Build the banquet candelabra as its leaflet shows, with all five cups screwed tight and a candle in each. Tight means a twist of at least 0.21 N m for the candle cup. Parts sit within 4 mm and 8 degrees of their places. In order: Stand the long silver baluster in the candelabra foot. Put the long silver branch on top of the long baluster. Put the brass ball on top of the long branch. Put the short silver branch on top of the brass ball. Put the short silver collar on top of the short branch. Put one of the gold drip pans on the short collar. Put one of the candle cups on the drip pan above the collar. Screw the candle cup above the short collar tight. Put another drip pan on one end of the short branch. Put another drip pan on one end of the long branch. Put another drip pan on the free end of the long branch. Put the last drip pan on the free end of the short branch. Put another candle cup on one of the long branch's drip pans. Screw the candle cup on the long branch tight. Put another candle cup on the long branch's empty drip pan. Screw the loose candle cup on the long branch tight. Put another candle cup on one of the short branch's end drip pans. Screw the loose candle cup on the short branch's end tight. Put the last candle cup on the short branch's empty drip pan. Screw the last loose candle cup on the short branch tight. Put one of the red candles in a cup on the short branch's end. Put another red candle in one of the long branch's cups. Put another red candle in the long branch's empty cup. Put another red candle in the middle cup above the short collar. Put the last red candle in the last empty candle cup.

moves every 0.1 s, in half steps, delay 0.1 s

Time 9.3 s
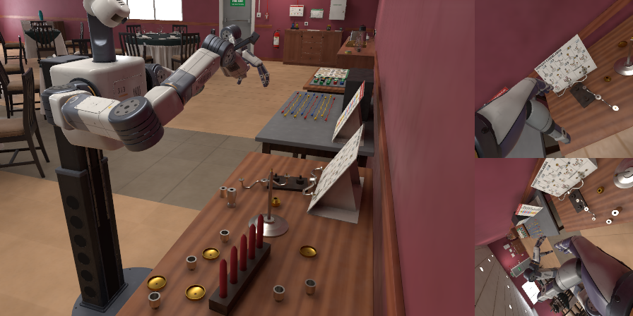C523 R503534552510456589531587539096t515488623i521606624m504606625r487607622l472604602e443567440 L518582640500600500405500532096t515512623i521394624m504394625r487393622l472396602e448592679

R520424401607516592500e455552456
R528442382610514595500e451556458
R536464366612510598500
R538490360612508596500
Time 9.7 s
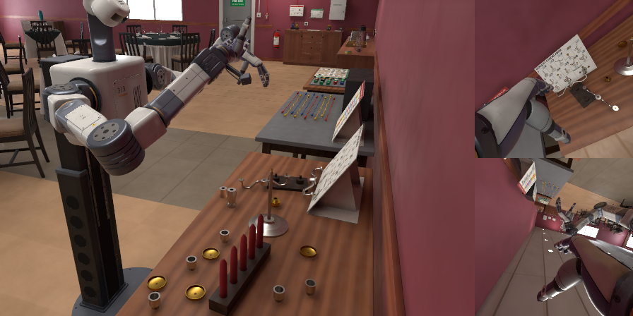C523 R511520526561430536491539592096t515488623i521606624m504606625r487607622l472604602e433577431 L518582640500600500405500532096t515512623i521394624m504394625r487393622l472396602e448593679

R537514354612506591500
R531534355612508588500
R524550362607510581500e444524472
R514560370603514576500
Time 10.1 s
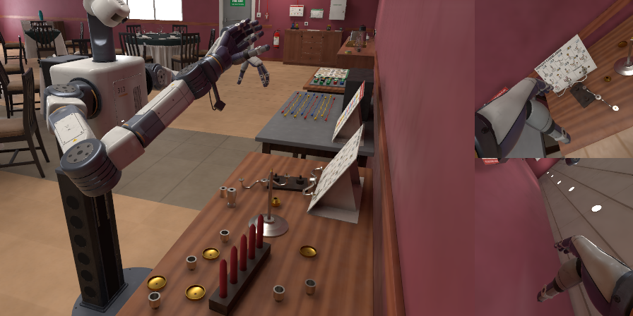C523 R519528495596474490498456590096t515488623i521606624m504606625r487607622l472604602e421584424 L518582640500600500405500532096t515512623i521394624m504394625r487393622l472396602e448592679

R502566384596518569500
R489574397588522566500
R479584409581524566500e449488476
R465590419573528563500e447482475
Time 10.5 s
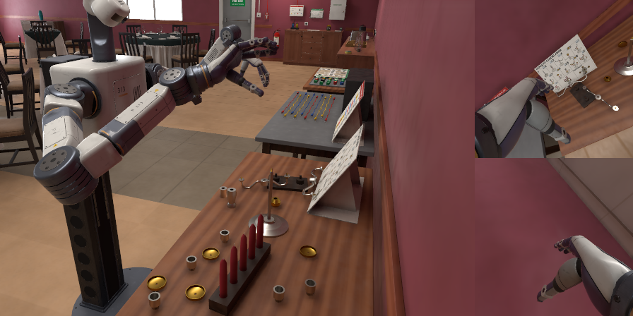C523 R517546472592534478540419543096t515488623i521606624m504606625r487607622l472604602e410585419 L518582640500600500405500532096t515512623i521394624m504394625r487393622l472396602e448593679

R454596429564530559500e450486481
R445598435558534558500e453492483
R437600436550536555500e451488487
R429598441544538553500
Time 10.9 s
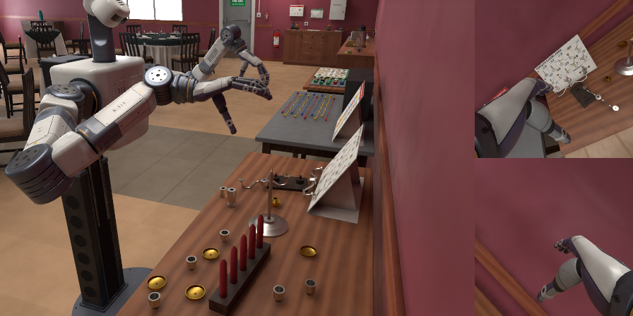C523 R505568458564575484576435497096t515488623i521606624m504606625r487607622l472604602e399582415 L518582640500600500405500532096t515512623i521394624m504394625r487393622l472396602e448593679

R422594444538540551500
R419584449531538547500
R419574451525536545500
R421562460520534539500
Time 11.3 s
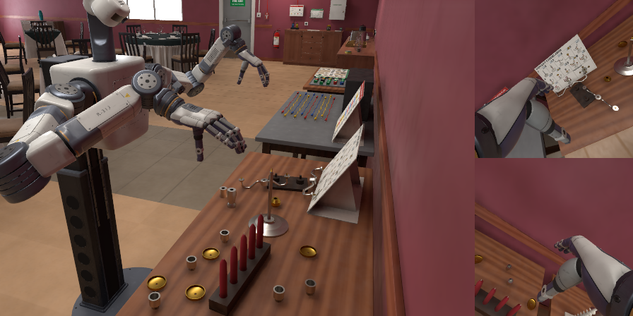C523 R487587447531595492587469461096t515488623i521606624m504606625r487607622l472604602e389580413 L518582640500600500405500532096t515512623i521394624m504394625r487393622l472396602e448593679

R426552467515530536500
R434542473512526529500
R445534478509522525500
R455526485507518522500
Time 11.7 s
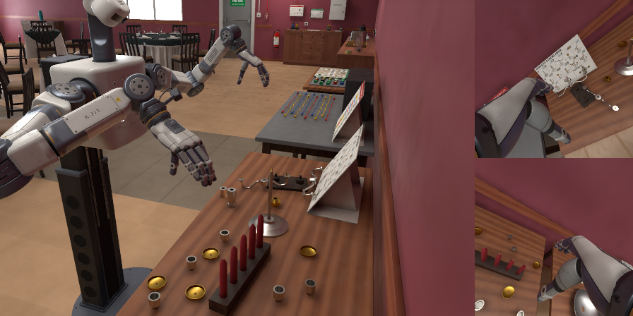C523 R472597441508600498581492442096t515488623i521606624m504606625r487607622l472604602e382579412 L518582640500600500405500532096t515512623i521394624m504394625r487393622l472396602e448592679

R466516490504512515500
R478510493503506509500
R491504496501502506500
hold
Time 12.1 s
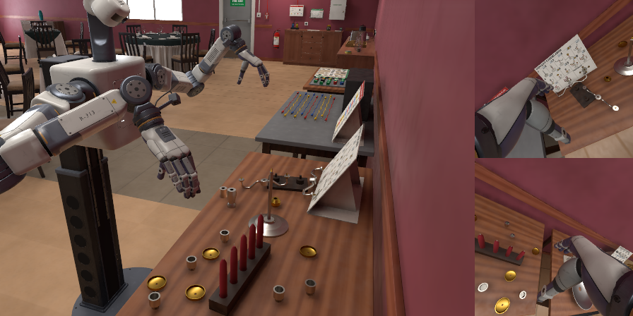C523 R466599440500600500578500438096t515488623i521606624m504606625r487607622l472604602e380578412 L518582640500600500405500532096t515512623i521394624m504394625r487393622l472396602e448592679

hold
hold
hold
Li501500500r500511501l500502501
Li502500500m501500500r500542494l502524507
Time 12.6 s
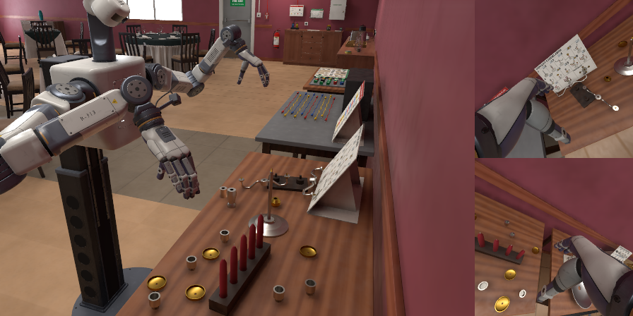C523 R466599440500600500578500438096t515488623i521606624m504606625r487607622l472604602e380578412 L518582640500600500405500532096t515512623i521394624m504394625r487393622l472396602e448592679

Li502500500m502500500r502563467l506554496
Lr503551448l507561468
Ll505539455
Ll501511465
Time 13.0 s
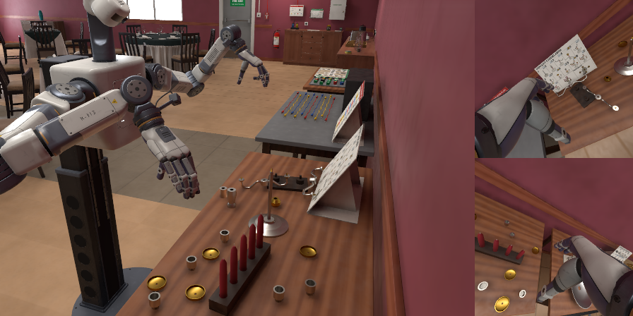C523 R466599440500600500578500438096t515488623i521606624m504606625r487607622l472604602e380578412 L518582640500600500405500532096t515512623i523394624m506394625r490460581l478459587e448592679

Ll500499484
Lr500499495l500499494
L499498494l501500497
L496494488500502500500
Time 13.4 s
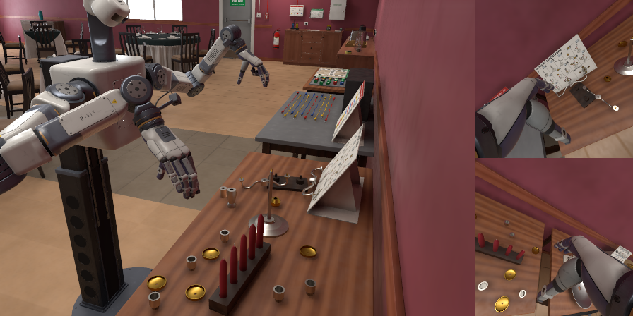C523 R466599440500600500578500438096t515488623i521606624m504606625r487607622l472604602e380578412 L518582640500600500405500532096t515512623i523394624m506394625r490460568l478461561e448592679

L492500476500504500500
L489512462500506500500
L487530448500508500500
L483546436500510500500t500499500i501501500m500501500
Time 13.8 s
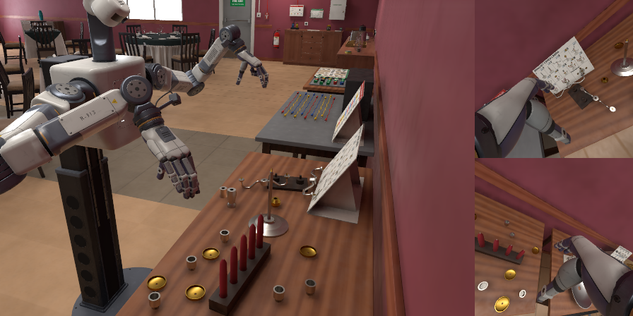C523 R466599440500600500578500438096t515488623i521606624m504606625r487607622l472604602e380578412 L516583634500600500406500535096t515512623i523394624m506394625r490460566l479461560e448592679

L478558428500514500500t500488501i500515501m500512500
L479566424500518500500i500515501
L477572422499522502500t500486501i500513500m500512500
L477574422497524501500t500490500m500510500
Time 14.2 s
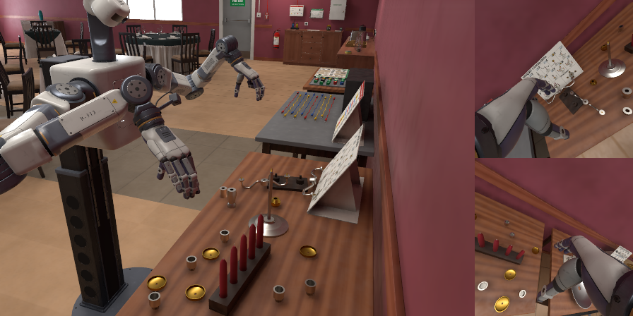C523 R466599440500600500578500438096t515488623i521606624m504606625r487607622l472604602e380578412 L512596618500600501411500545079t515501624i523409625m506405625r490460566l479461560e447598678

L479574424498528499500t500494500i500504500m500505500
L480576425498532499500t500497500m500504500
L479580426500534500500t500493500i500505500m500502500r500500499l500500499
L480580429500534500500t500499500i500501500m500501500
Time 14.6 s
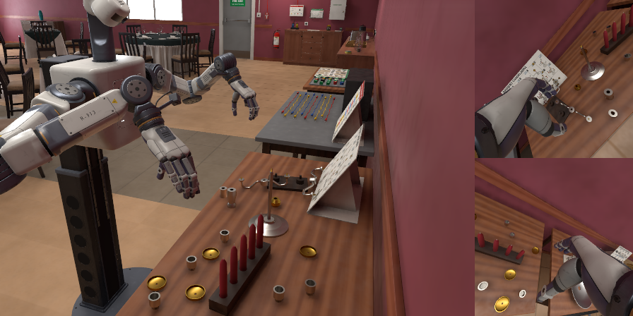C523 R466599440500600500578500438096t515488623i521606624m504606625r487607622l472604602e380578412 L508612602500600500423500563066t515493624i523413625m506412625r490460566l479461560e447604676

L482582430498534499500i500499500m500501500
L482582430497534501500
L482584433498532499500l500500501
L483584436500528500500r500500501
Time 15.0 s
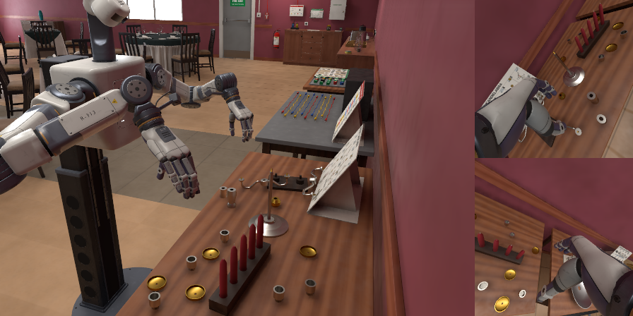C523 R466599440500600500578500438096t515488623i521606624m504606625r487607622l472604602e380578412 L504629587500600500440500580064t515492624i523414625m506413625r490460566l479461559e449610671

L483588438500526500500
L484588441498522499500
L485590447498518499500
L485590454500516500500
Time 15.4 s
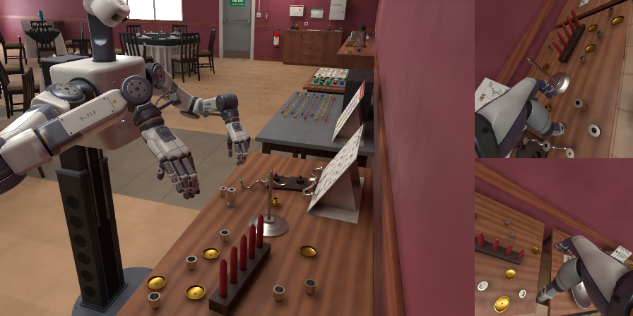C523 R466599440500600500578500438096t515488623i521606624m504606625r487607622l472604602e380578412 L500648574500600500456500590064t515492624i523413625m506413625r490460566l479461560e449621663

L490584465500512500500
L494574477498510499500
L497558491
L497544498
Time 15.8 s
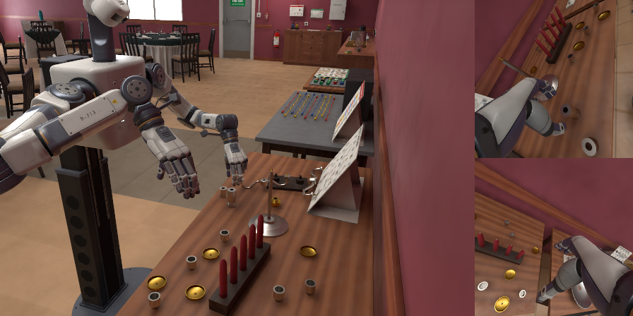C523 R466599440500600500578500438096t515488623i521606624m504606625r487607622l472604602e380578412 L498665568500600500464500593064t515492624i523413625m506413625r490460566l479461560e446628658

L500526500500500500500
L500510500
R500500500
hold
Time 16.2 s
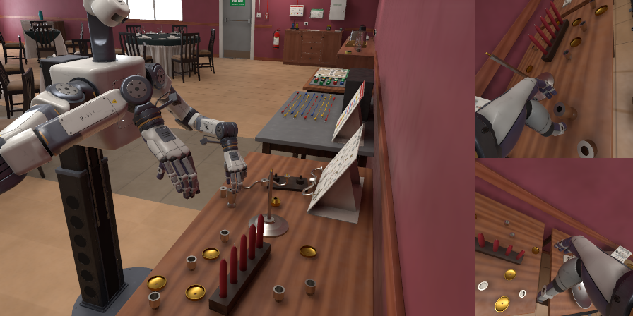C523 R466599440500600500578500438096t515488623i521606624m504606625r487607622l472604602e380578412 L498669568500600500464500593064t515492624i523413625m506413625r490460566l479461560e445628658

hold
L500510500
L501522498
L501532498
L501536498e488516492
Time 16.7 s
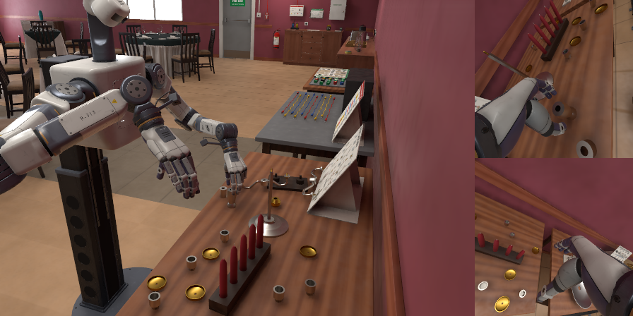C523 R466599440500600500578500438096t515488623i521606624m504606625r487607622l472604602e380578412 L498672568500600500464500593064t515492624i523413625m506413625r490460566l479461560e444629657

L500534500e488514492
L500524500
hold
hold
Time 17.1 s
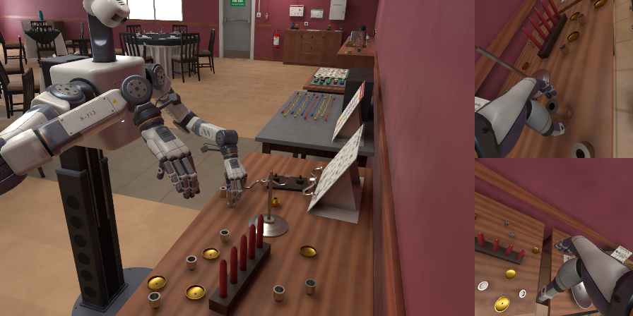C523 R466599440500600500578500438096t515488623i521606624m504606625r487607622l472604602e380578412 L498678568500600500464500593064t515492624i523413625m506413625r490460566l479461560e443631656

L500500500
Lt500495500i500505500m501505500
hold
L500502500t500495500i500505500m500505500
Lt500496500i500505500m500505500
